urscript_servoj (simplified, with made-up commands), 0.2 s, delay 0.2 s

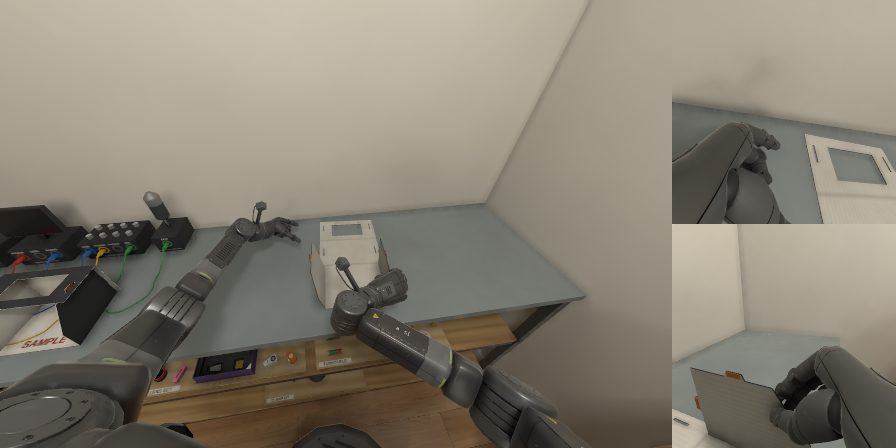R joints 42 4 -76 88 -31 -109 133, 510 -15 928, 74 0 -68, 35 -86 38, 0, tips 16 40 124, 23 54 126, 5 50 125, -12 46 121, -28 49 109. L joints 39 34 -20 49 83 -40 22, 654 344 887, 31 -78 -53, -87 -46 17, 72, tips 15 12 123, 15 -105 124, 6 -44 74, -10 -40 66, -21 -39 59. Torso joints 363. Base. Camera 77 26 1465, 74 21 -64, 27 -96 0
right: servoj([0.7281, 0.0639, -1.3284, 1.5316, -0.5466, -1.9043, 2.3217])
right: rq_move(255)
right: set_thumb([0.016, 0.040, 0.124])
right: set_index([0.023, 0.054, 0.126])
right: set_middle([0.005, 0.050, 0.125])
right: set_ring([-0.012, 0.046, 0.121])
right: set_little([-0.028, 0.049, 0.109])
left: servoj([0.6844, 0.5857, -0.3561, 0.8623, 1.4472, -0.7029, 0.3888])
left: rq_move(65)
left: set_thumb([0.015, 0.012, 0.123])
left: set_index([0.015, -0.105, 0.124])
left: set_middle([0.006, -0.044, 0.074])
left: set_ring([-0.010, -0.040, 0.066])
left: set_little([-0.021, -0.039, 0.059])
set_torso([0.363])
set_base([0.000, 0.000, 0.0000])

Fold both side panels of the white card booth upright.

right: servoj([0.7878, 0.0170, -1.2789, 1.4534, -0.4215, -1.8735, 2.1461])
right: set_thumb([0.011, 0.055, 0.118])
right: set_index([0.020, 0.043, 0.122])
right: set_middle([0.005, 0.047, 0.123])
right: set_ring([-0.012, 0.044, 0.120])
right: set_little([-0.028, 0.050, 0.109])
left: servoj([0.6060, 0.6359, -0.3464, 1.0064, 1.4121, -0.6619, 0.4755])
left: set_middle([0.006, -0.043, 0.074])
left: set_ring([-0.010, -0.041, 0.065])
